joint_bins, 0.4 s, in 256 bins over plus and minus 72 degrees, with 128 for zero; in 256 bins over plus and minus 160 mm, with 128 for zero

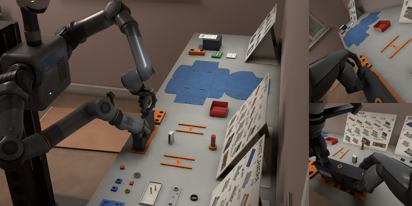R joints 19 60 -37 135 35 -58 79, 510 -93 920, 2 50 -86, 100 -2 1, 34, tips 17 21 124, 26 71 124, 6 71 124, -14 43 56. L joints 119 30 -120 87 -73 86 -36, 509 58 935, 0 -1 -100, -18 -98 1, 9, tips 18 -28 107, 25 -63 109, 6 -45 64, -14 -42 57. Torso joints 614. Base. Camera 929 -1413 1789, -23 85 -47, 97 24 -3

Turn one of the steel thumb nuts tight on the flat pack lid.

128 128 128 128 128 128 128 51 128 128 128 128 128 128 128 128 128 128 128 128 137 148 125 161 90 89 83 0 128 128 128 128 128 128 128 128 128 128 128 128 128 128 128 128
